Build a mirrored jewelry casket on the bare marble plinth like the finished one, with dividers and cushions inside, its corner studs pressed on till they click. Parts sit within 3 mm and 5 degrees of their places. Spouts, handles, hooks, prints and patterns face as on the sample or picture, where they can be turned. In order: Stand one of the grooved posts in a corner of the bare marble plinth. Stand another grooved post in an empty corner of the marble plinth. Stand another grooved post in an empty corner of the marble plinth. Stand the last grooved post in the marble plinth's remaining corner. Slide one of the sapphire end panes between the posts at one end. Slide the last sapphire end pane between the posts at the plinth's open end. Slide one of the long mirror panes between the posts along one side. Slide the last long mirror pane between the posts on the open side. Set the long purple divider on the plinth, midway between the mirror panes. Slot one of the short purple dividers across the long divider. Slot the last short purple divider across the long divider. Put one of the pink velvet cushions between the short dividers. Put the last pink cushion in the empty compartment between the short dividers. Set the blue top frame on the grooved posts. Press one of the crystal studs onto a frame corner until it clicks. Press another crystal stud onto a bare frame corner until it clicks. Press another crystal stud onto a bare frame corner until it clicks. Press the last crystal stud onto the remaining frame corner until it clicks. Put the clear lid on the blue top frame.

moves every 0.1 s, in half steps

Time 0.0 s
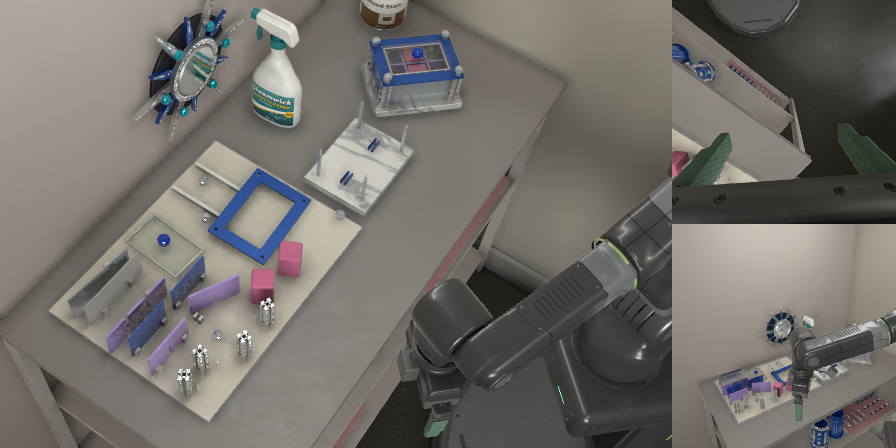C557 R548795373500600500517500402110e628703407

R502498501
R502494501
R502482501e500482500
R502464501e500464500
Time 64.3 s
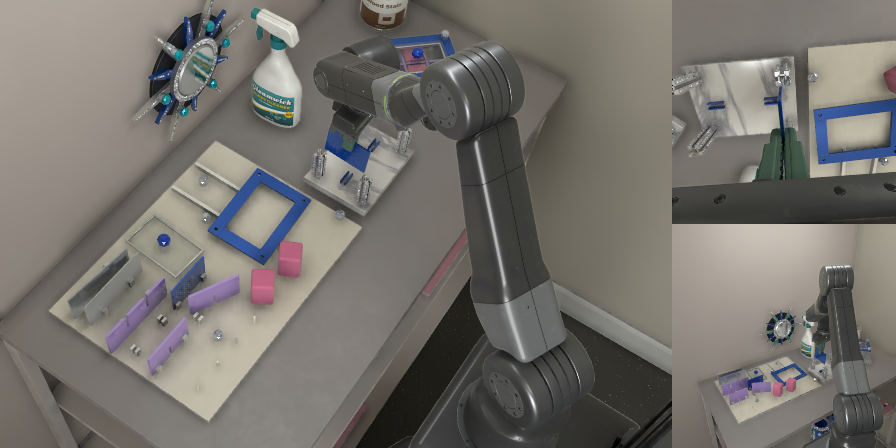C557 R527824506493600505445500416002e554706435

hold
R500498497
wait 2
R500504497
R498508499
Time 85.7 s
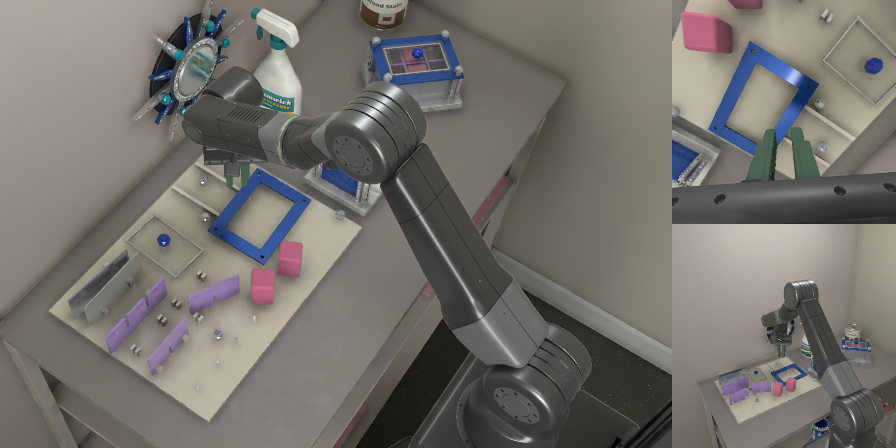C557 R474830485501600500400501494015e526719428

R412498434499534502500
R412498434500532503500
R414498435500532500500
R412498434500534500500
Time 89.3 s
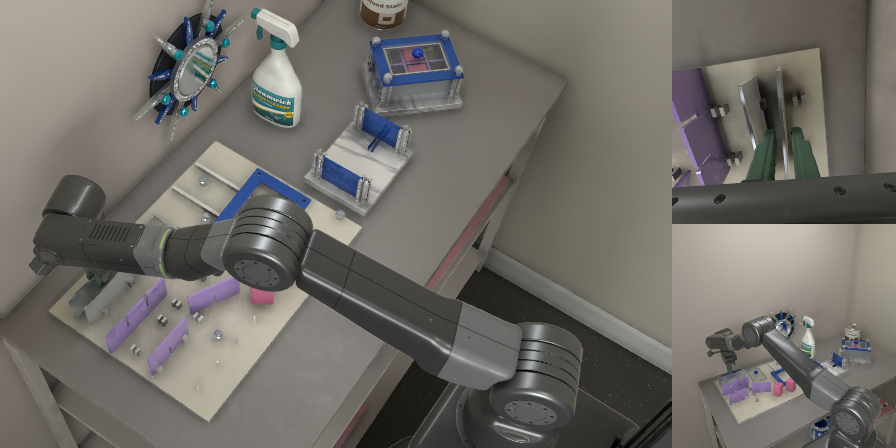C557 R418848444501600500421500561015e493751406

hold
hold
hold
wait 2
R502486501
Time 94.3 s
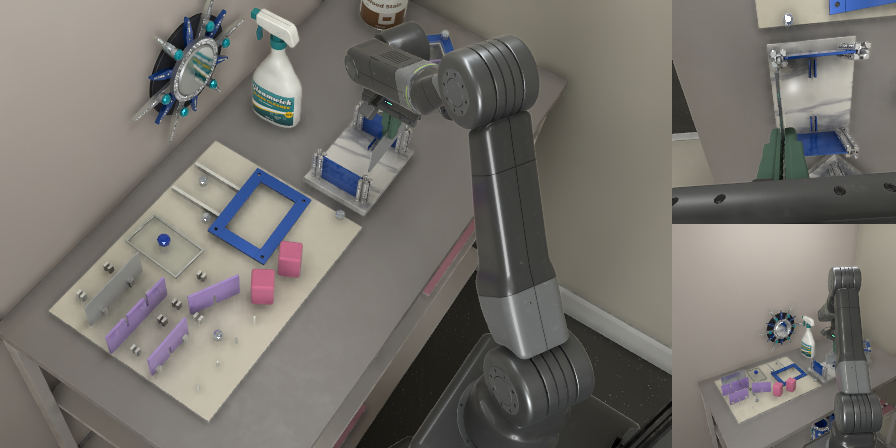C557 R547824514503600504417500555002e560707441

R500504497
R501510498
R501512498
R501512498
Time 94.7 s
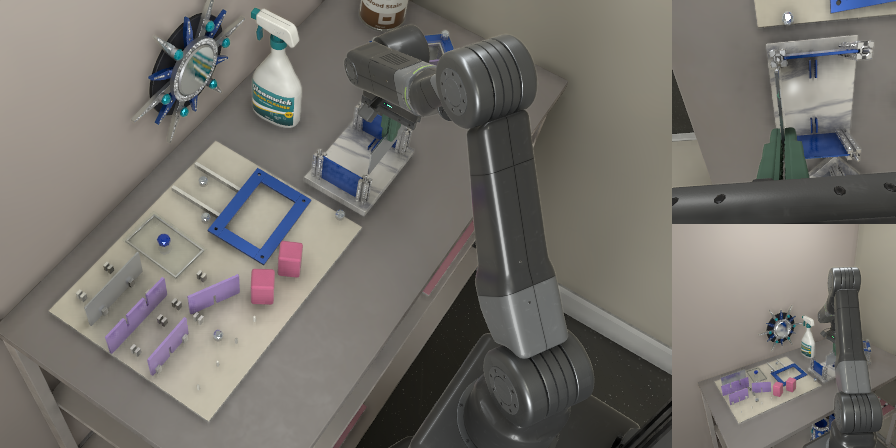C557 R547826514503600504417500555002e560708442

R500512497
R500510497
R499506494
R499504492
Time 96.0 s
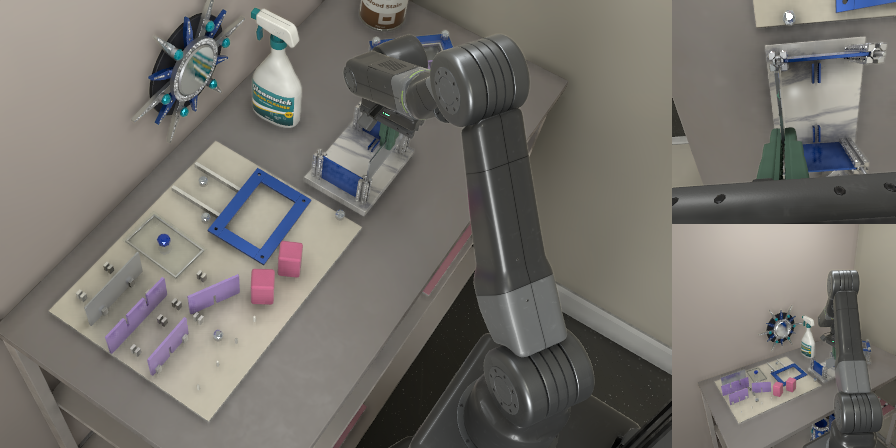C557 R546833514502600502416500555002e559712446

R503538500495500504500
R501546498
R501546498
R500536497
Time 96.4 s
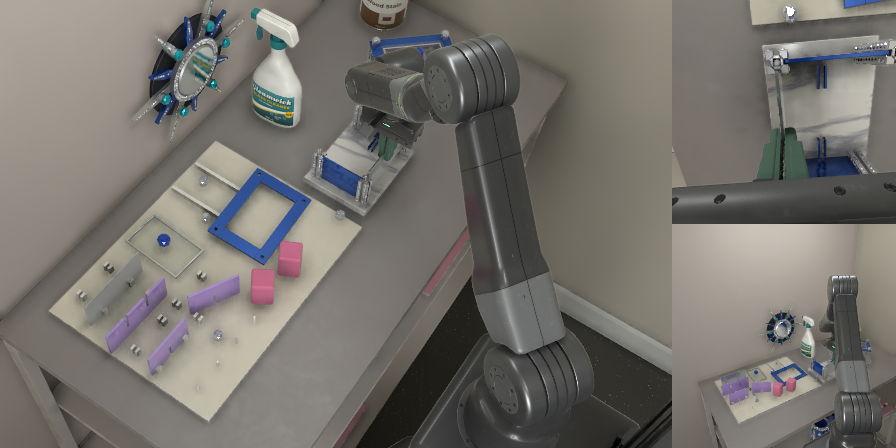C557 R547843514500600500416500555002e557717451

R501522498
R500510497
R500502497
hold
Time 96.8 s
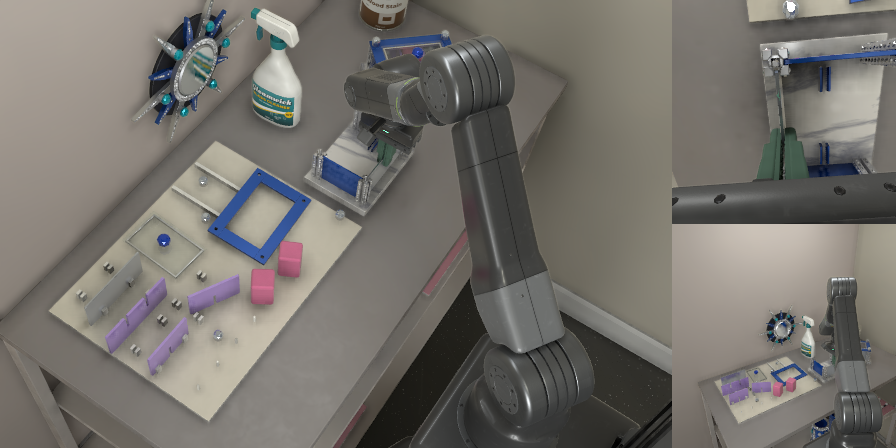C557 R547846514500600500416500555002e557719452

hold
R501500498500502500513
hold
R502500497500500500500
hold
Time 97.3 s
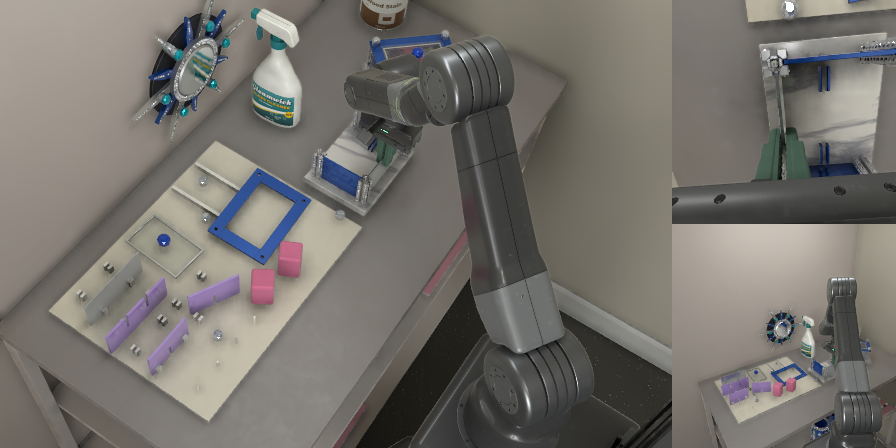C557 R547846514500600500417501555014e557719452

hold
R500498497
hold
hold
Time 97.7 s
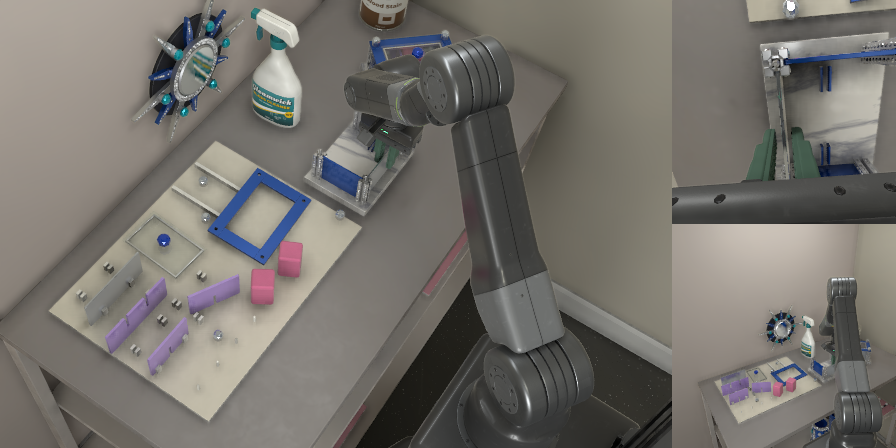C557 R547846514500600500416501555015e557719452

R501484498
R500466497
R492440494
R481424486
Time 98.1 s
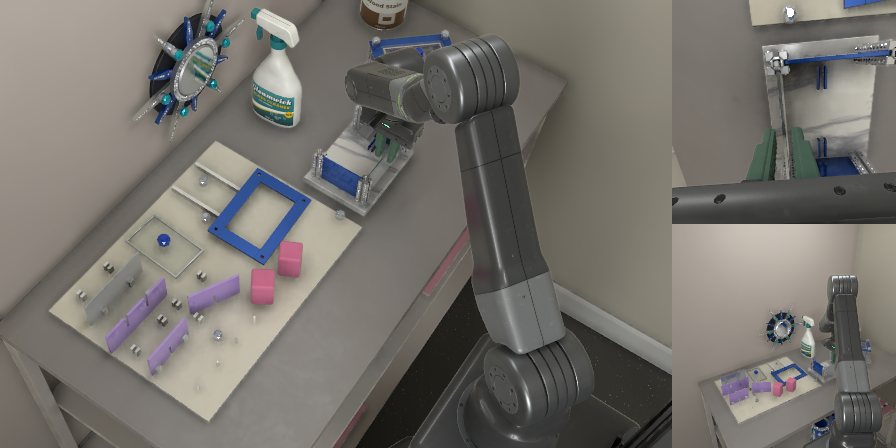C557 R546839514500600500416500555015e558715449

R453434470
R425462454
R405484444
R403494440
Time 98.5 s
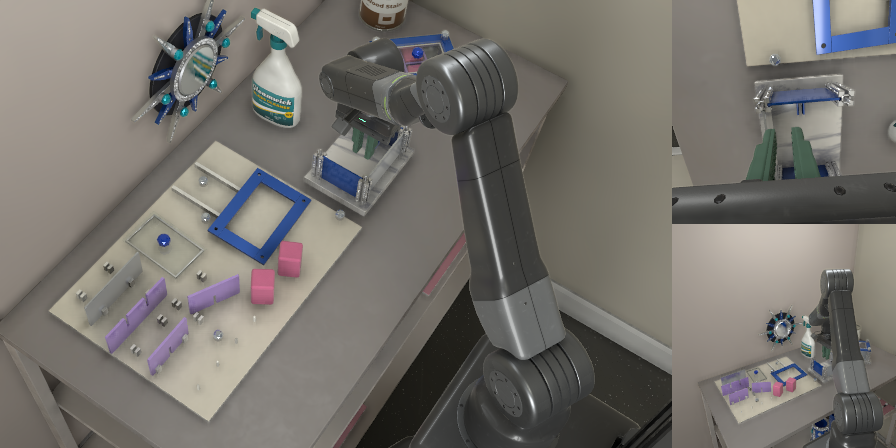C557 R532830506501600500416501555015e553710440

R403498440
R403498440
R403498440
R402498441
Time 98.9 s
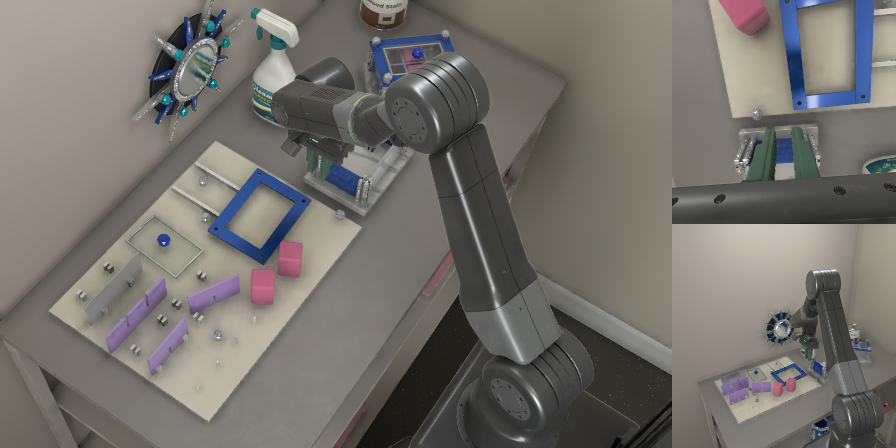C557 R511830493501600500417501555015e543709432

R402498441
R404498441
R404500441
R402500441
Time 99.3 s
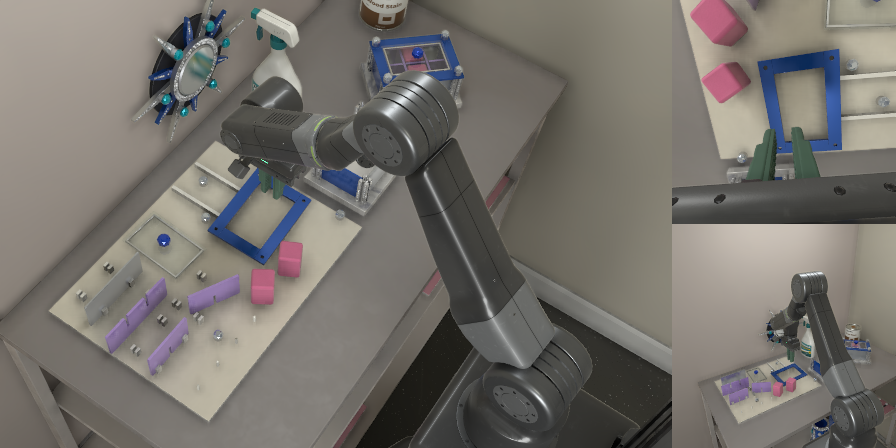C557 R490830481501600500416501555015e533711425

R402500441
R403498442
R404498441
R404498441
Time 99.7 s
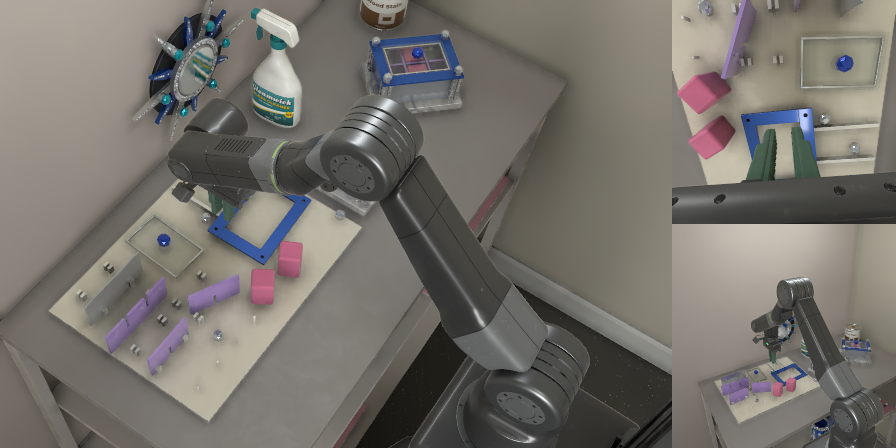C557 R469830468501600500416501555015e522715417

R403498442
R403498442
R403500442
R403498442
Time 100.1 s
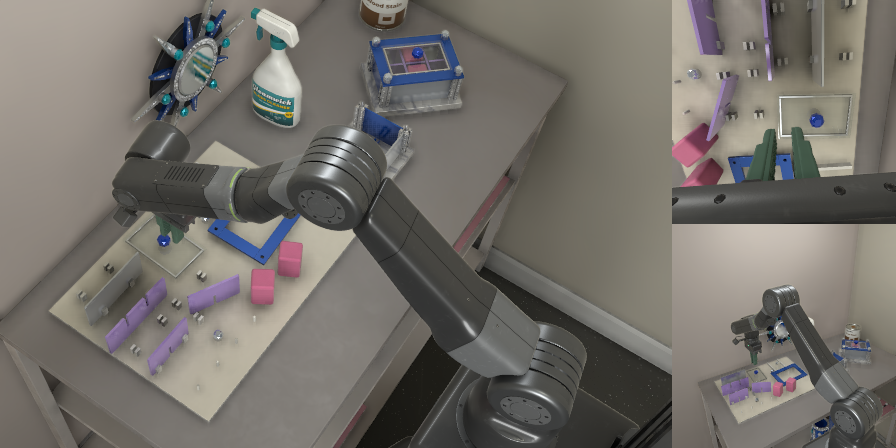C557 R448830455501600500416501555015e512722411

R403498442
R408502443500500503500
R423522452
R444542465
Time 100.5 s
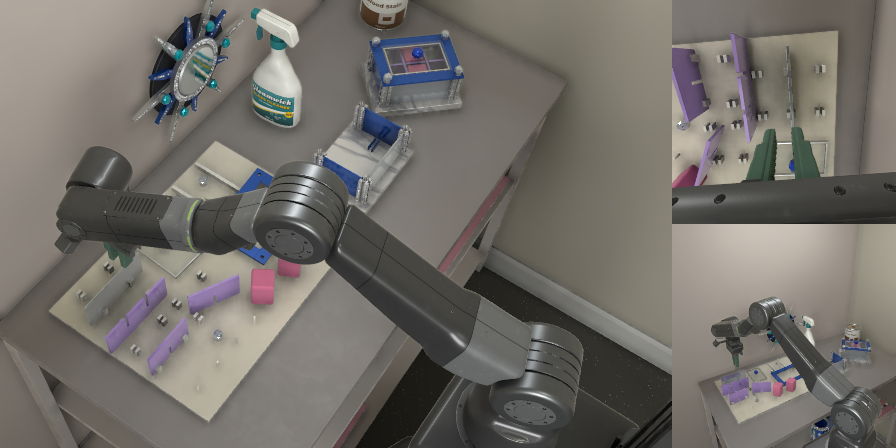C557 R428832444500600500417500555015e502733404

R469546482
R489534494
R503516500
hold
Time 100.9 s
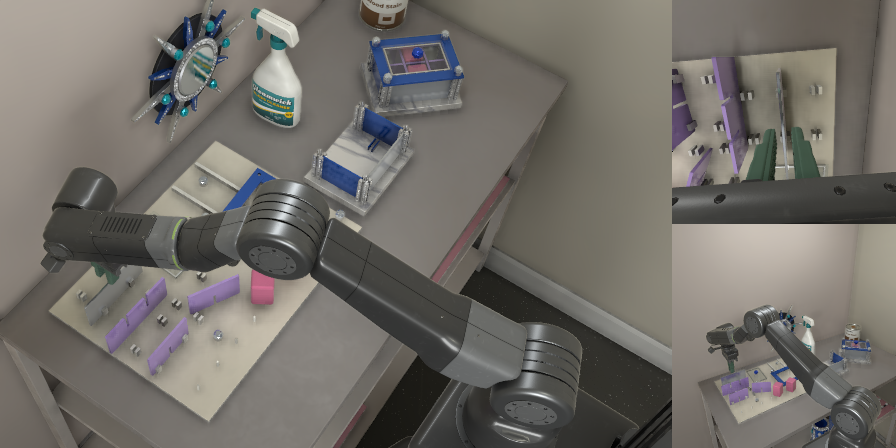C557 R424839441500600500417500555015e498739404

hold
R502498501
hold
R503506502
R504516501500502500500
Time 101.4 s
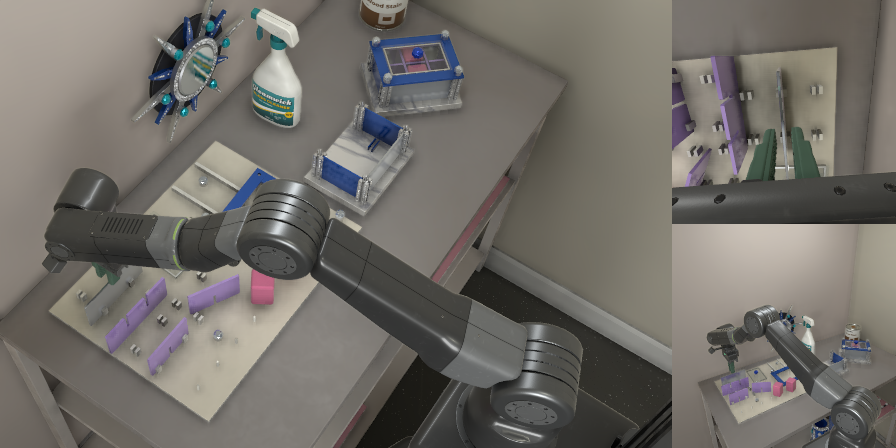C557 R424841441500600500417500555015e498740404

R504528501
R504536501
R504532501
R502520501
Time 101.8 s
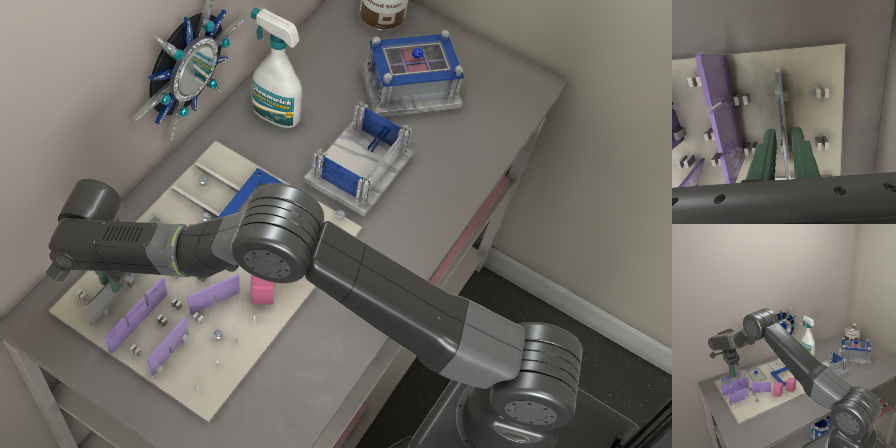C557 R424847442500600500417500556015e496743404

R503508500
R503502500
hold
R502498501500500500485
hold
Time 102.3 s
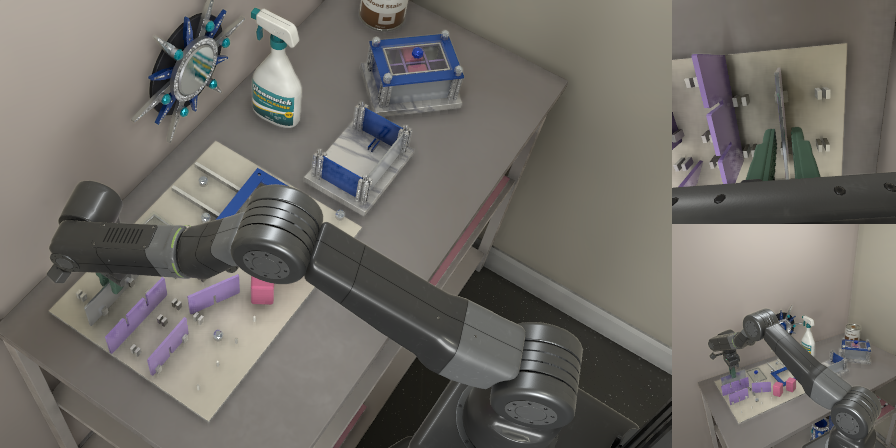C557 R424848442500600500417500556015e496744404

R503498500
hold
hold
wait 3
R503498502
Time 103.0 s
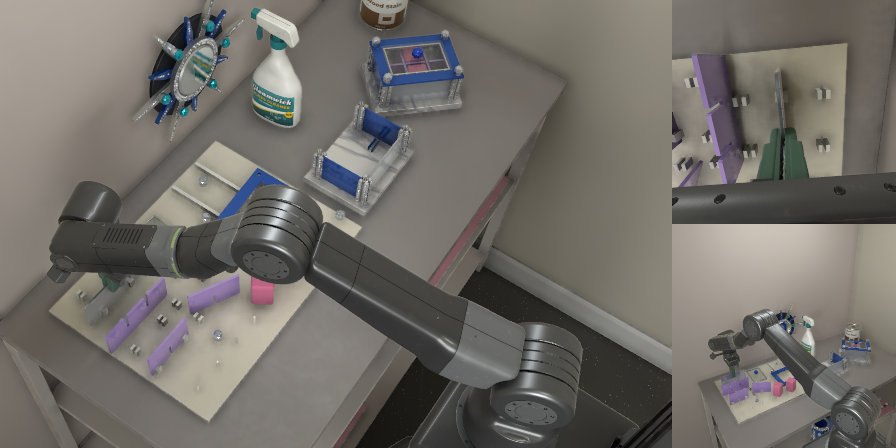C557 R424848442500600500417500556002e496744404

hold
R503498502
hold
hold
R503484500
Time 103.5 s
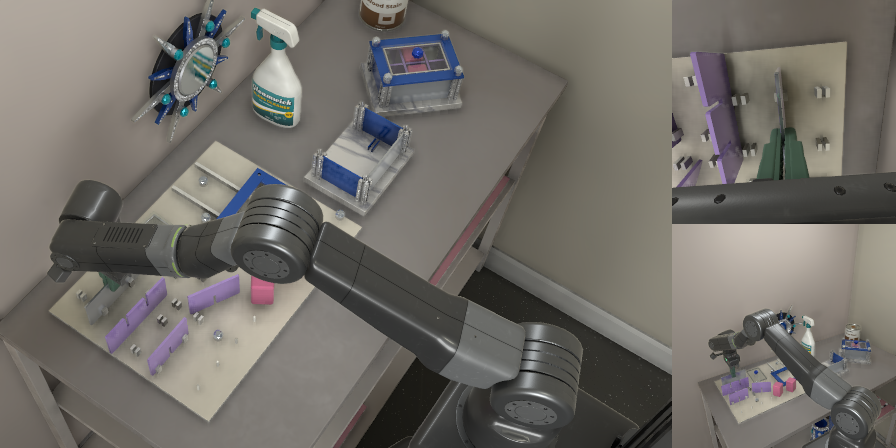C557 R424848442500600500417500556002e496744405

R503466500
R506438502
R509416504
R519400514
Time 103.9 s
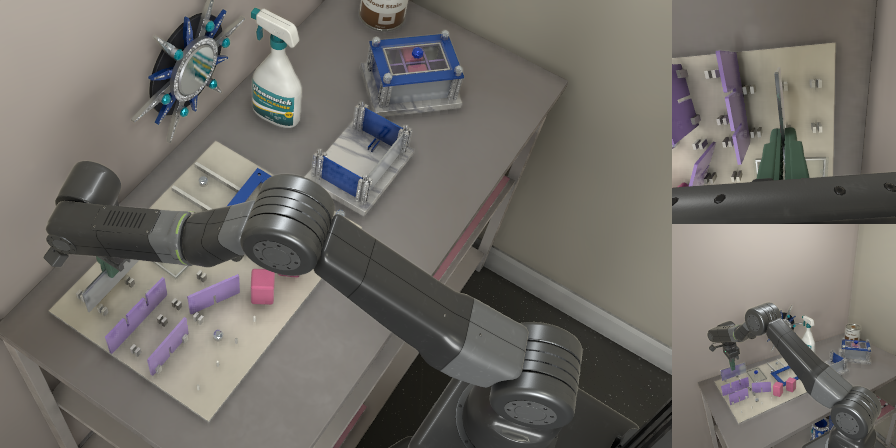C557 R425834443500600500417500556002e499737404

R532398527
R552410544
R566430555
R579454564501500498500
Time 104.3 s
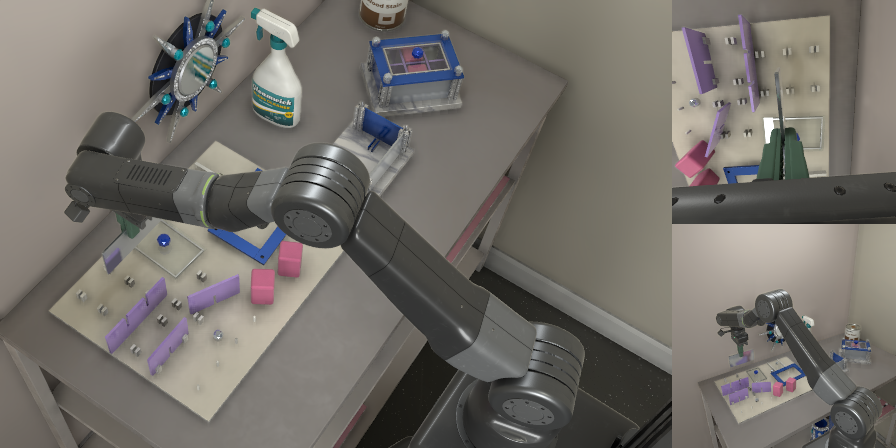C557 R436817452500600500417500556002e509725407

R586472569
R589486572501500498500
R589494572
R589498572501500498500
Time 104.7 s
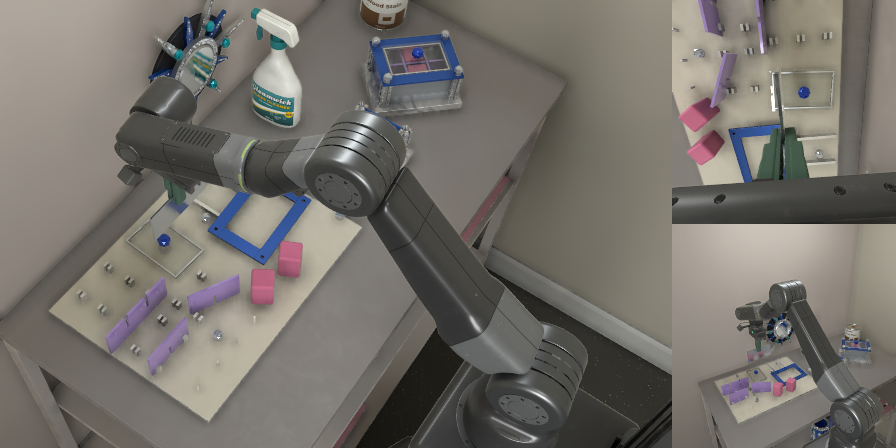C557 R455815468501600501417500556002e519717414

R588498573
R588498573504498498500
R590498573
R589498572
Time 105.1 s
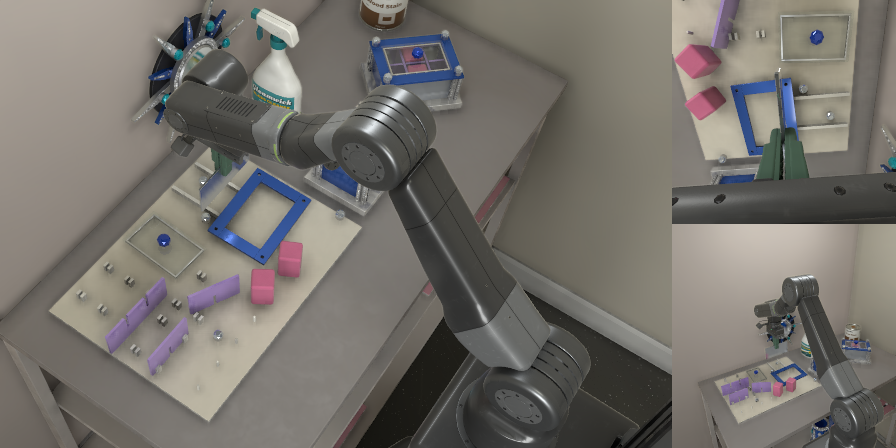C557 R474815484501600502416500555002e528713421

R589498572
R589500572501500498500
R589498572
R586498572
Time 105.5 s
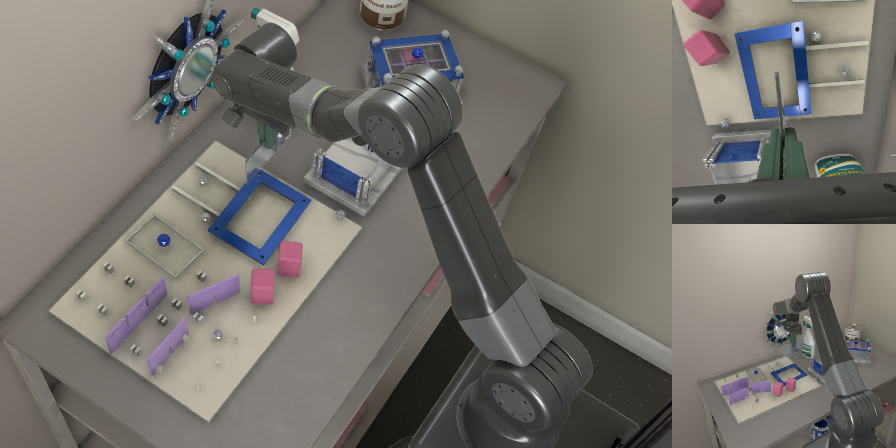C557 R492815500502600503416500555002e536712430

R586498572503500500500
R587498570
R587498570502500497500
R589498572
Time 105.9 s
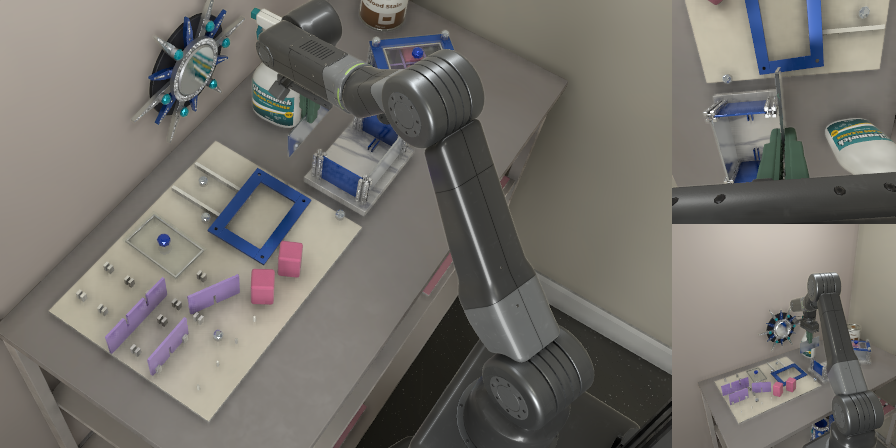C557 R510815516503600504416500555002e543713438

R586502569
R574518558503500500500
R555538544
R530542523
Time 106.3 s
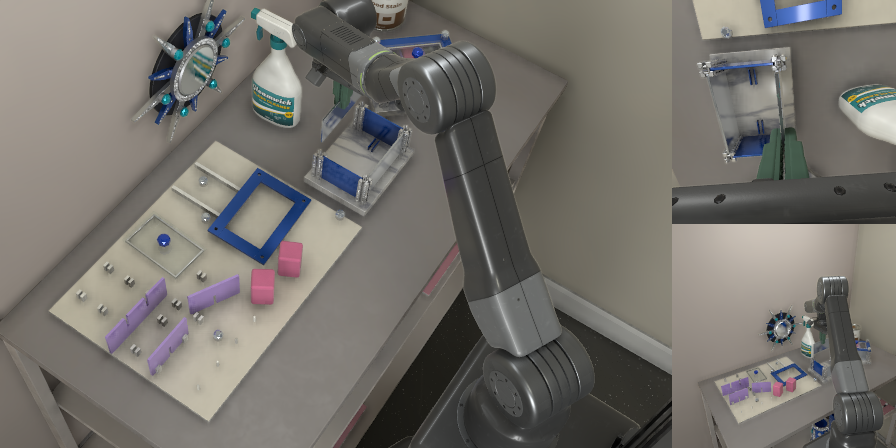C557 R524820528503600504416500555002e549717447

R511532506
R502516497
hold
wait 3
R498498496
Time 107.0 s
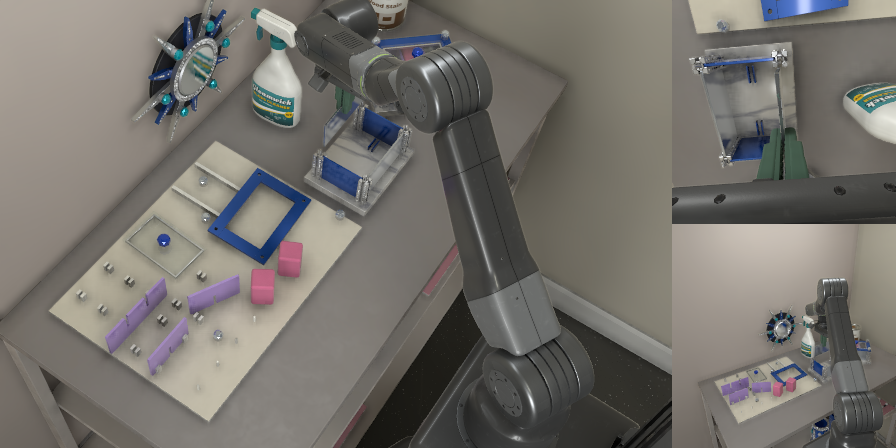C557 R525824528503600505416500555002e549719449

hold
hold
hold
R500502497
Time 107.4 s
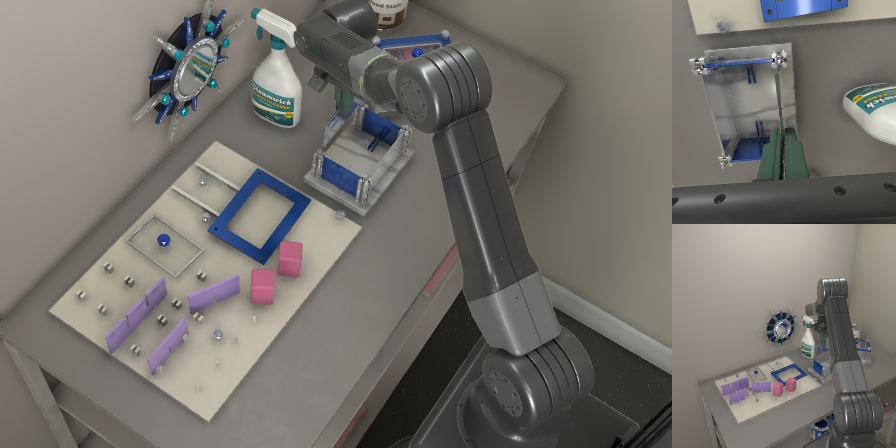C557 R525824528503600505416500555002e549719449

R501508498
R501512498
R500512500
R501510498
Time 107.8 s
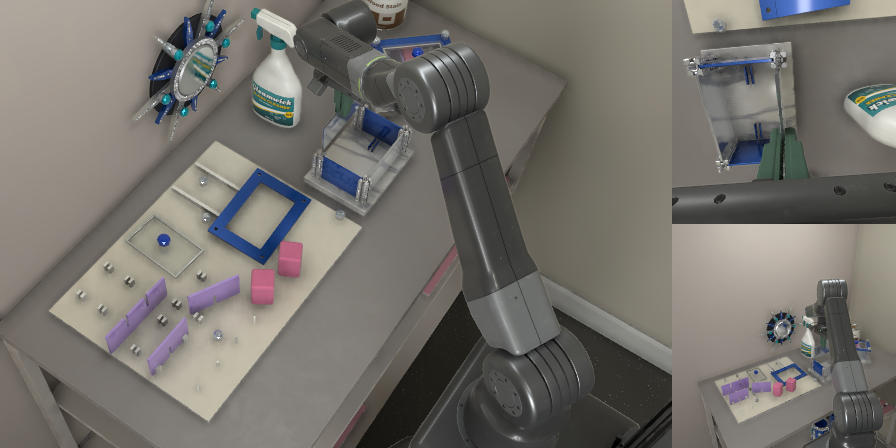C557 R525827528503600505416500555002e548721450

R500510497
R499506494
R498504493
R498508493
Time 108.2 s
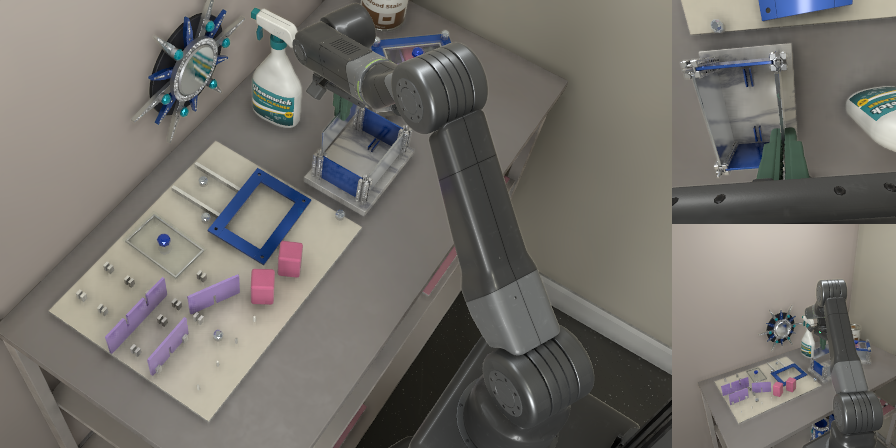C557 R524829528503600505416500555002e548721450

R500516497
R500512497
hold
hold
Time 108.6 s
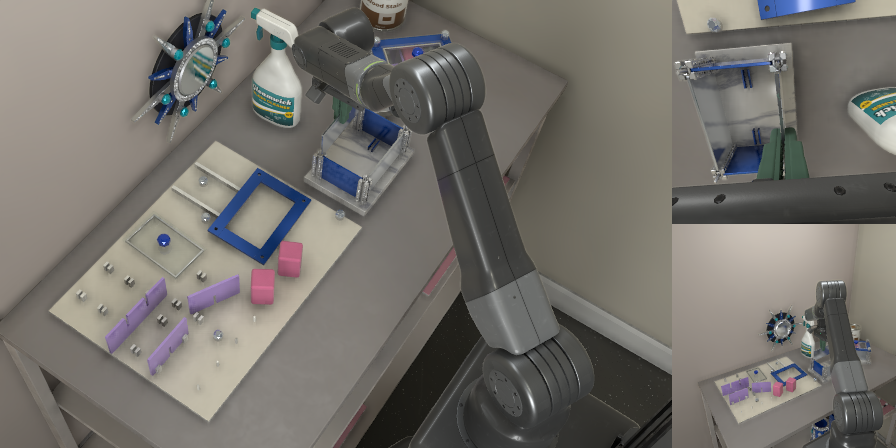C557 R524831528503600505416500555002e547722451

R501506498498500503500
R503516500494500505500
R503530500492500504500
R502538501495500504500
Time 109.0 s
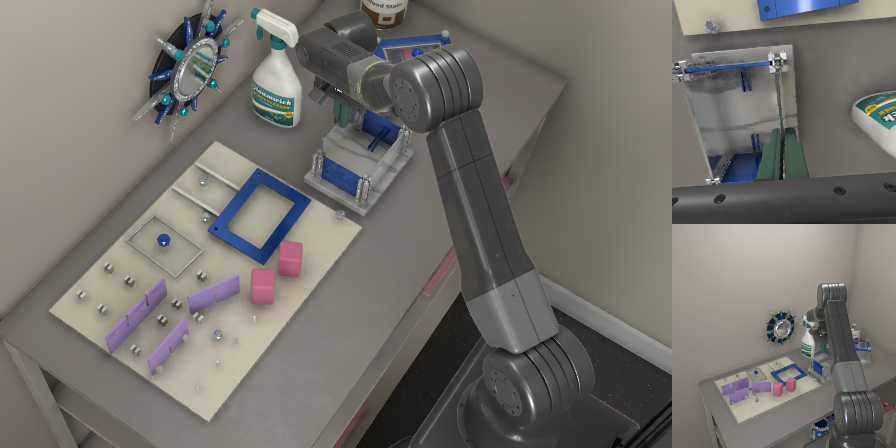C557 R525836528501600501416500555002e548725453

R501544498
R501546498
R500536497
R500524497
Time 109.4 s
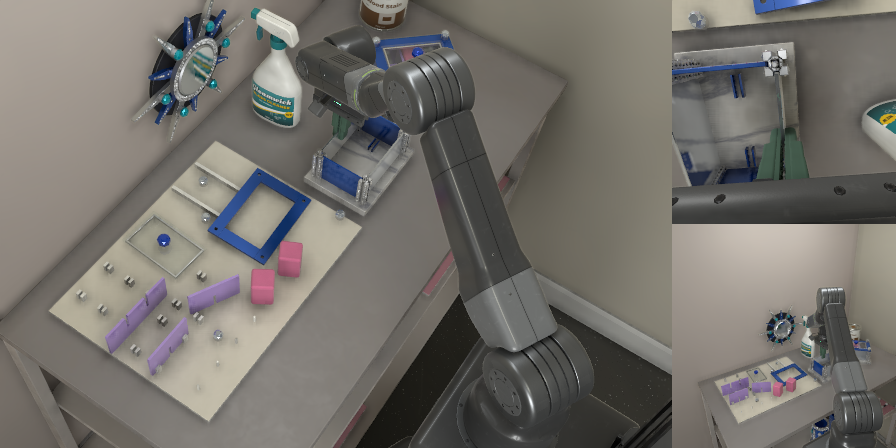C557 R525845529500600500416500555002e546730457

R501510496
hold
hold
R501500498500500500513
hold
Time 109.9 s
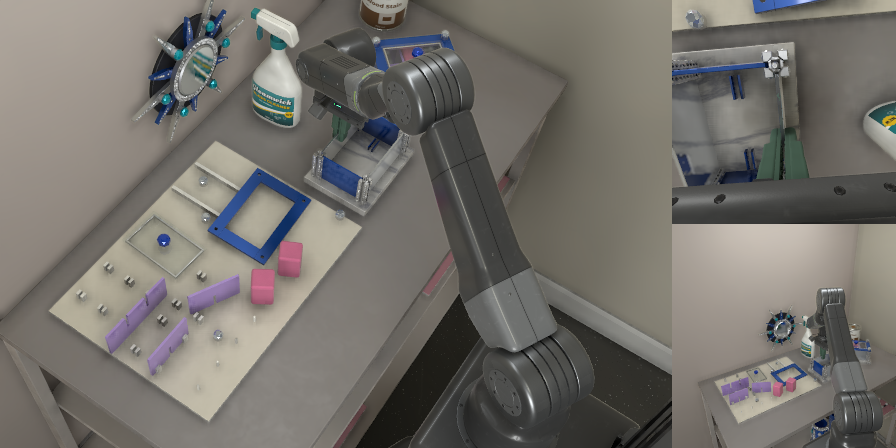C557 R525845528500600500416500555002e546731457

hold
hold
hold
hold
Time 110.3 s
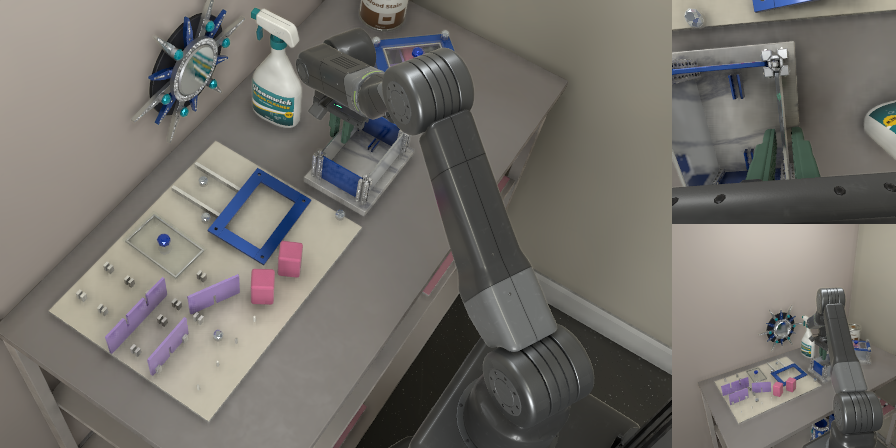C557 R525846529500600500416500555015e546731457

hold
hold
R500486497
R500470497
R498444493
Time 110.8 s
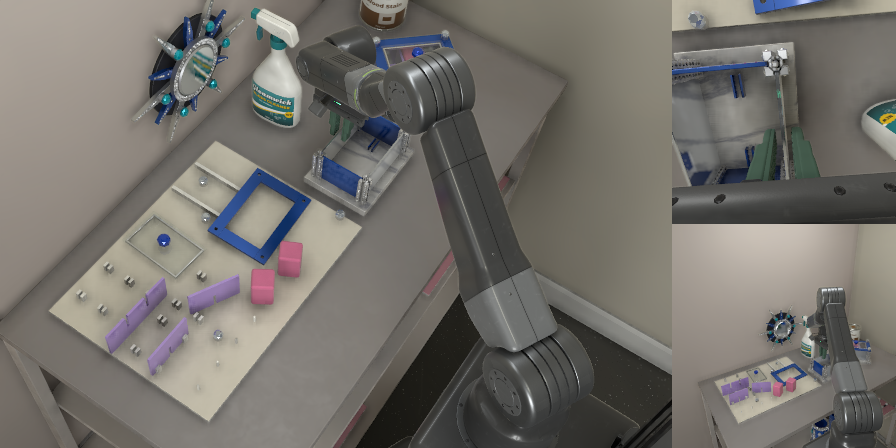C557 R525843529500600500416500555015e546730456

R489426484500500500503
R467434460
R445456436
R432478424
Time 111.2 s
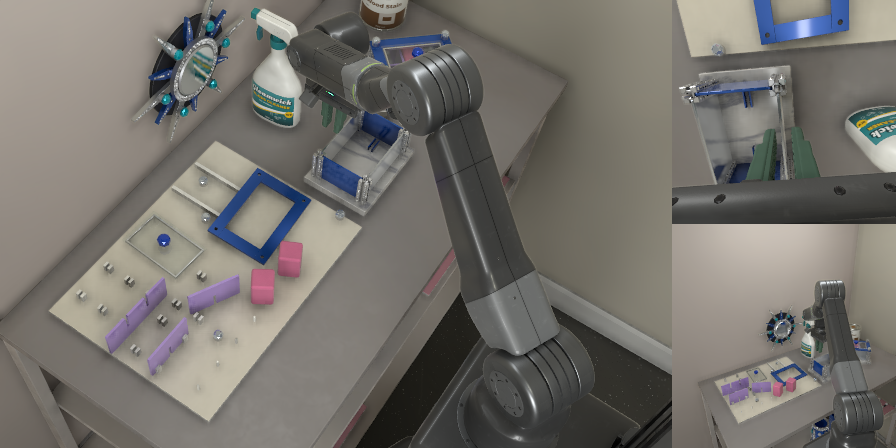C557 R518831521500600500416500555015e545721448

R427492420
R427498418
R428498416500502500500
R428498416
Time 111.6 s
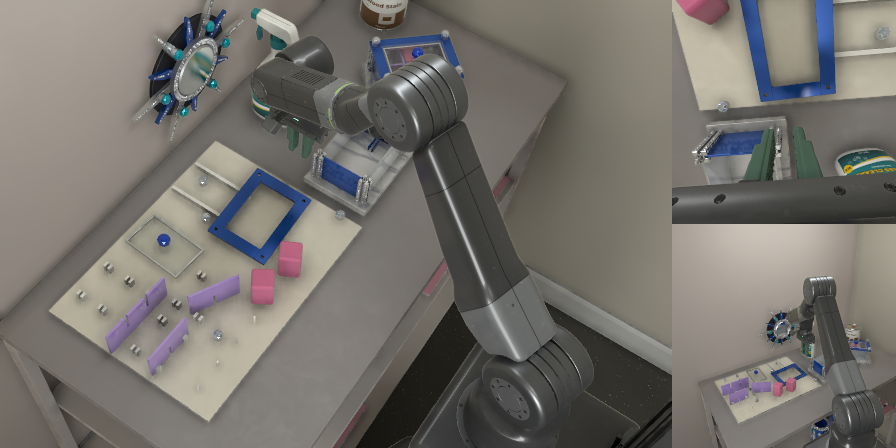C557 R503830504500600501417500555018e538716438

R427498418
R428500419
R428500419
R428498419
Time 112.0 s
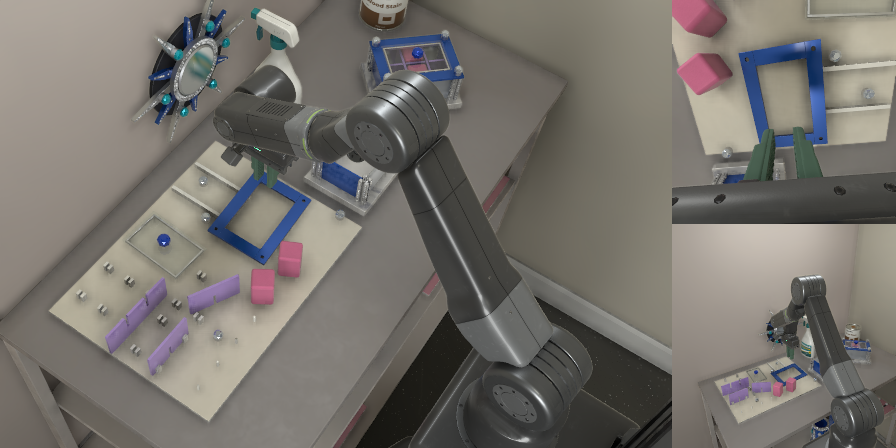C557 R487830487500600501417500556018e531714428

R428498419
R428498419499502502500
R428498419
R428498419
